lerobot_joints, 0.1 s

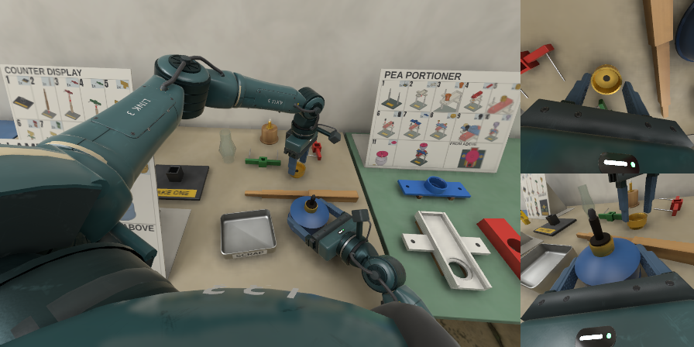R joints 19 16 -52 96 -118 23 -38, 437 113 34, 40 88 -24, 91 -41 0, 96. L joints 89 27 -112 62 -80 70 119, 581 211 41, 0 0 -100, -100 9 0, 59. Torso joints 383. Base. Head 32 46. Camera 97 43 512, 59 37 -72, 53 -84 0
{"right_j1.pos": 19.1, "right_j2.pos": 16.4, "right_j3.pos": -52.0, "right_j4.pos": 95.9, "right_j5.pos": -118.3, "right_j6.pos": 23.0, "right_j7.pos": -38.0, "right_grip.pos": 87, "left_j1.pos": 89.3, "left_j2.pos": 26.8, "left_j3.pos": -111.7, "left_j4.pos": 62.5, "left_j5.pos": -80.2, "left_j6.pos": 70.4, "left_j7.pos": 119.2, "left_grip.pos": 53, "t1.pos": 382.6, "forward.pos": 0.0, "left.pos": 0.0, "turn_left.pos": 0.0, "pan.pos": 32.3, "tilt.pos": 45.7}

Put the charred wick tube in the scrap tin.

{"right_j1.pos": 19.1, "right_j2.pos": 16.4, "right_j3.pos": -52.0, "right_j4.pos": 95.9, "right_j5.pos": -118.3, "right_j6.pos": 23.0, "right_j7.pos": -37.9, "right_grip.pos": 76, "left_j1.pos": 92.2, "left_j2.pos": 28.5, "left_j3.pos": -112.0, "left_j4.pos": 69.1, "left_j5.pos": -81.2, "left_j6.pos": 71.7, "left_j7.pos": 121.5, "left_grip.pos": 29, "t1.pos": 382.6, "forward.pos": 0.0, "left.pos": -0.2, "turn_left.pos": 0.0, "pan.pos": 32.2, "tilt.pos": 45.6}
